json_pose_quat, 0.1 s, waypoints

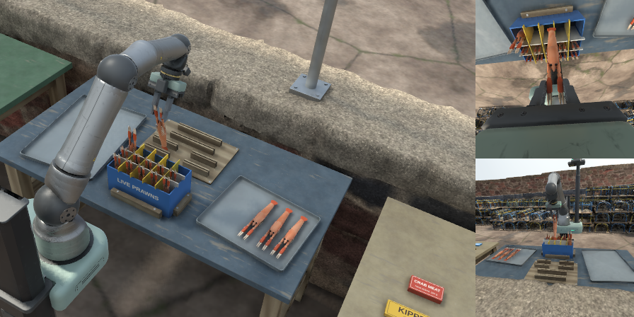R 504 -16 347, -45 1 -89, -2 -100 0, 33. Base. Camera -639 -761 1401, 69 27 -67, 45 -88 11
{"arm": {"position": [0.504, -0.016, 0.347], "rotation": [0.004, -0.973, 0.009, 0.231], "gripper": 0.033}, "base": [0.000, 0.000, 0.000]}

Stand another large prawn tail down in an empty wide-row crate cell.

{"arm": {"position": [0.509, 0.041, 0.353], "rotation": [0.004, -0.950, 0.003, 0.312], "gripper": 0.028}}
